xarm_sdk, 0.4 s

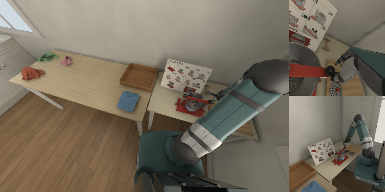R 434 -381 176, -1 1 -100, 68 -73 -1, 19, tips 8 22 125, 15 68 125, 7 44 74. Base. Head 2 56. Camera 12 172 864, 55 2 -83, 3 -100 0
arm.set_servo_cartesian([434.5, -381.5, 175.5, -179.5, 0.1, 43.1])
arm.set_gripper_position(171)
arm.move_thumb(8.5, 21.6, 124.6)
arm.move_index(14.6, 67.8, 125.1)
arm.move_middle(6.7, 43.9, 74.5)
base.move(0.0, 0.0, 0.0)
head.move(1.6, 56.3)

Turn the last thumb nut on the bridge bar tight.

arm.set_servo_cartesian([441.6, -338.6, 176.2, -179.7, -0.3, 46.4])
arm.set_gripper_position(121)
arm.move_thumb(18.1, 28.0, 123.1)
arm.move_index(14.4, 67.5, 125.0)
arm.move_middle(6.7, 43.9, 74.6)
base.move(0.1, 0.0, 0.1)
head.move(1.6, 56.4)
